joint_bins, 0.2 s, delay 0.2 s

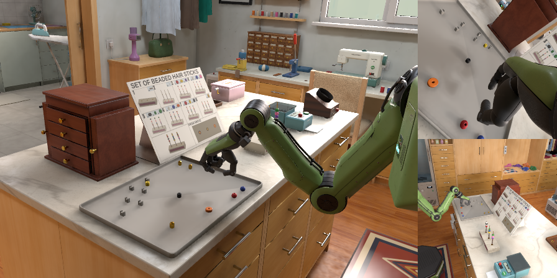R joints 22 10 116 -105 2, 527 -237 69, -7 -15 -99, 99 -10 -5, 13, tips 18 27 106, 17 67 107, 6 43 74, -10 40 66. Torso joints 711. Base. Camera 279 697 551, 27 -89 -36, -95 -31 4

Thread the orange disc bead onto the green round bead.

121 115 126 140 112 35 128 128 128 128 128 128 128 128 128 128 128 128 128 128 128 128
